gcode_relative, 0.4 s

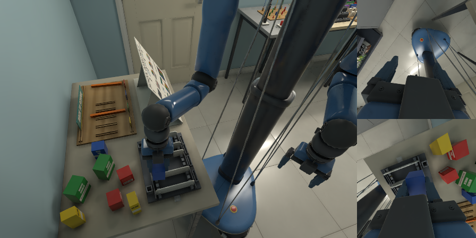R 437 -147 145, 11 8 -99, 73 -68 3, 43. L 150 223 153, 0 0 -100, 0 -100 0, 94. Base. Camera 645 98 762, -51 -41 -76, -65 76 3

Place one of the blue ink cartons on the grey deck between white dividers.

T1 G91 G1 X-10.9 Y20.8 Z-11.9 A1.8 B-0.6 C8.4 S40.7
